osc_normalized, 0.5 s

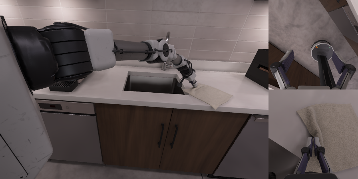R 85 -1049 43, -25 -63 -73, -97 21 15, 4. L 680 247 329, 0 0 -100, 0 -100 0, 96. Camera -233 -177 448, 64 -58 -50, -66 -75 4

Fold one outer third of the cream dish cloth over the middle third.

[0.148, 0.010, -0.097, -0.030, -0.064, 0.130, 0.87, 0.000, 0.001, 0.000, 0.000, 0.000, 0.000, -1.00]
